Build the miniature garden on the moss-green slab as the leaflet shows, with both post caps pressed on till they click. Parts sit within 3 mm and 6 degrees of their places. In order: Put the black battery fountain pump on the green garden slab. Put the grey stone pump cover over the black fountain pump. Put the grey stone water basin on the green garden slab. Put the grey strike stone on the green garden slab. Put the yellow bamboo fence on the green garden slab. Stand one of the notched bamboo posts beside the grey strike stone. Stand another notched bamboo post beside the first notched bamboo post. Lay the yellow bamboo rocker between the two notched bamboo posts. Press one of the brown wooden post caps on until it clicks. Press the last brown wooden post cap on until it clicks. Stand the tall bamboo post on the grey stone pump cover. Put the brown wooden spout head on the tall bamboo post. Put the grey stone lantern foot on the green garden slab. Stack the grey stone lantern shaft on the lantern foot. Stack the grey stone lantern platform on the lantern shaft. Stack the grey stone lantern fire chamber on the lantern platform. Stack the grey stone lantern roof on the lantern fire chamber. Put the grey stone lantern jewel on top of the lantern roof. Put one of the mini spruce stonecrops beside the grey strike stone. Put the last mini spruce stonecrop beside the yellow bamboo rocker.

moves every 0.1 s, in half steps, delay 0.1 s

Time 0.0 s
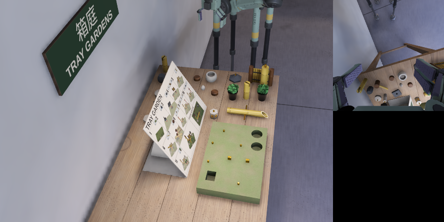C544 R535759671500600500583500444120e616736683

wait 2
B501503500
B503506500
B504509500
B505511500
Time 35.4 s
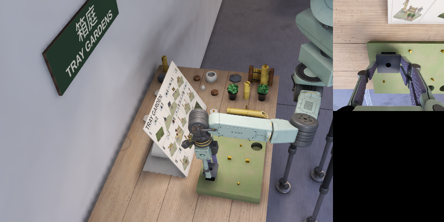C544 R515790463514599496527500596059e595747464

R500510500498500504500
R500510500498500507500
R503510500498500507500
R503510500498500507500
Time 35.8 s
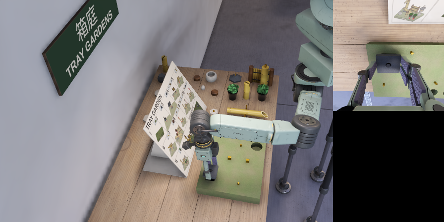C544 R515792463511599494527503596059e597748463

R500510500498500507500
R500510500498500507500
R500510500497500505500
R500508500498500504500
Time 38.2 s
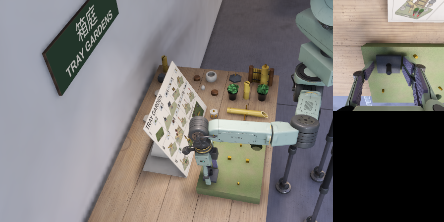C544 R515798463514599496527500596072e596748464

hold
R500498500
hold
R500490500
R501474502
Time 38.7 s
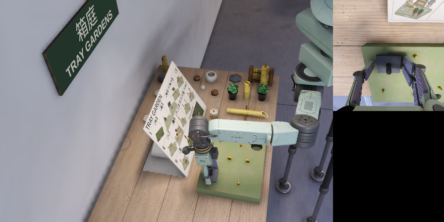C544 R515798463514599496527500596072e596748464

R502460516500500500514
R504450540
R504458570501500502500
R506476602
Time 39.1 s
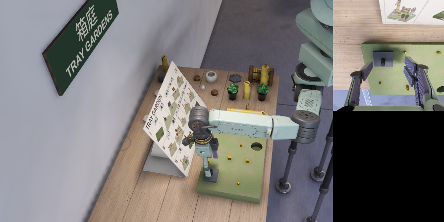C544 R515789469514599496527500596082e596743465

R510494617500500503500
R509500622
R512502628502500503500
R510504627
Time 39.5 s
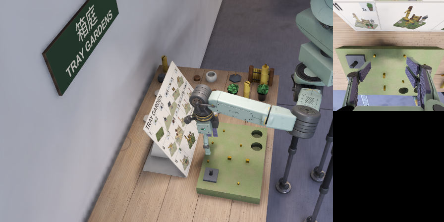C544 R518787495512599496527501596086e596739467

R509504625502500503500
R507504629502500503500
R509504625502500503500e452506523
R509504625502500503500e443516524
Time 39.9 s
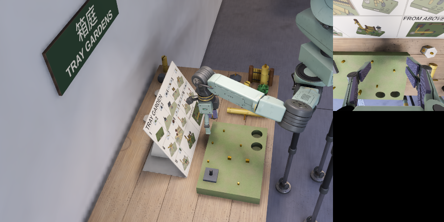C544 R520788523509600496527501596086e589736472

R509504625502500503500e442504533
R511502624504500505500e444494542
R510502627e431514544
R509504625502500503500e428514554
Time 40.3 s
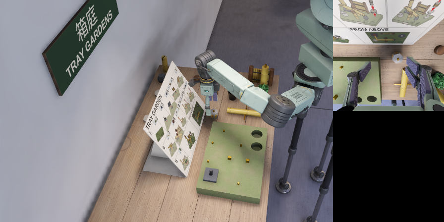C544 R523788550506600497527501596086e577737479

R509506625502500503500e434498565
R509504625502500503500e429512571
R509502622502500503500e431516577
R510504627502500503500e440504588
